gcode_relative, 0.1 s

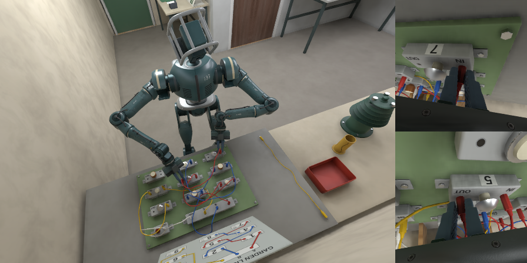R 566 -189 61, 56 32 -76, -50 87 0, 14. L 426 69 60, 64 -14 -75, 20 98 -1, 12. Base. Camera 954 -83 1005, -60 3 -80, 17 98 -9

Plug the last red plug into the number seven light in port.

T1 G91 G1 X0.0 Y0.0 Z0.0 A0.0 B0.0 C0.0 S27.3
T2 G91 G1 X0.0 Y0.0 Z0.0 A0.0 B0.0 C0.0 S27.3
